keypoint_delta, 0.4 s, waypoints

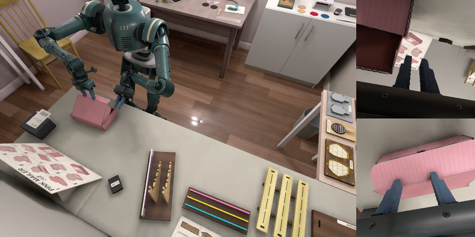R -505 835 715, -4 99 -10, 92 0 -38, 50. L -348 881 677, -33 27 -90, 94 3 -34, 15. Base. Camera 976, 0 83 56, 100 -1 0

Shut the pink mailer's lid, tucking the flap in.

R501503501496500502504499499 L513449441486559530489560538 B500500500
